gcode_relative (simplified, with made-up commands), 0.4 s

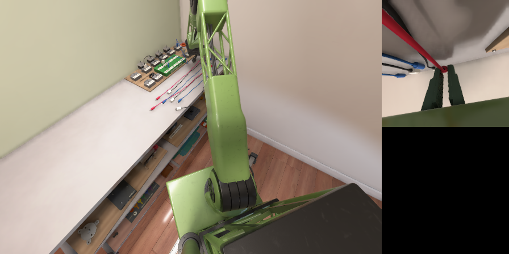R 1041 -333 25, 46 -67 -59, 82 57 0, 11. Base. Head -20 55. Camera 7 171 632, 54 -19 -82, -34 -94 0

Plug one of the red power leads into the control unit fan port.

G91 G1 X-0.7 Y8.0 Z31.3 A8.5 B5.9 C-1.8 S0.0
